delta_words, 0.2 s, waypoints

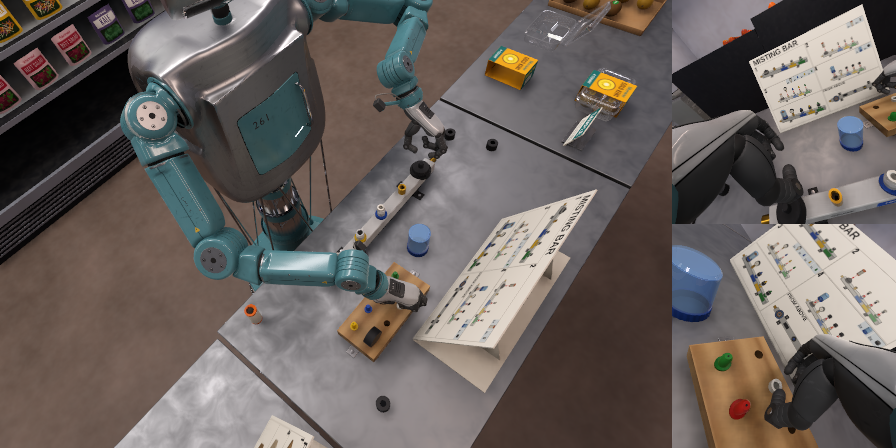R 67 1008 383, 0 100 0, 98 0 -18, 16, tips 17 25 106, 17 68 108, 6 44 74. L 141 874 728, -12 96 -26, -89 1 45, 15, tips 17 -26 106, 17 -68 108, 7 -44 74. Base. Camera 1049, -8 85 52, 100 9 0

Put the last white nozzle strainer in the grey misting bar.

R down 10 tipaway 0 close 1t500500500i500500500m500500500 L right 0 open 1t500500500i500500500m500500500
